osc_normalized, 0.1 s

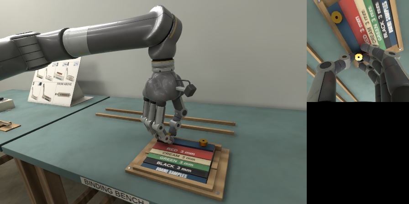R 511 -334 57, 0 -1 -100, -83 55 0, 18, tips 0 -20 176, 30 15 178, 0 21 178, -30 14 177. Base. Camera 76 -487 302, 87 38 -31, 38 -92 -8

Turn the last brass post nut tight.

[-0.001, -0.002, 0.002, 0.004, -0.002, -0.324, 0.97, 0.000, 0.000, 0.000, 0.000, 0.000, 0.000, 0.000, 0.000, 0.000, 0.000, 0.000, 0.000, 0.000, 0.000, 0.000]
